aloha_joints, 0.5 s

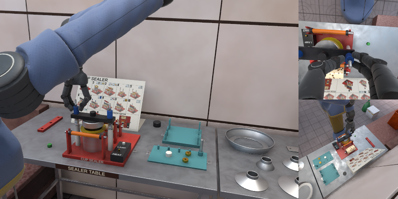R joints 125 33 -120 127 -64 18 90, 598 -127 223, -2 2 -100, 0 100 2, 18, tips 0 -21 176, 15 19 178, -15 21 178. Torso joints 611. Base. Camera -452 -700 659, 93 20 -32, 22 -97 4
[2.180, 0.583, -2.101, 2.219, -1.116, 0.313, 1.575, 0.12, 0.000, -0.021, 0.176, 0.015, 0.019, 0.178, -0.015, 0.021, 0.178, 0.611, 0.000, 0.000, 0.000]

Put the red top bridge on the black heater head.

[2.228, 0.540, -2.059, 2.157, -1.140, 0.409, 1.571, 0.30, 0.000, -0.035, 0.176, 0.015, 0.034, 0.178, -0.015, 0.033, 0.178, 0.611, 0.000, 0.000, 0.000]
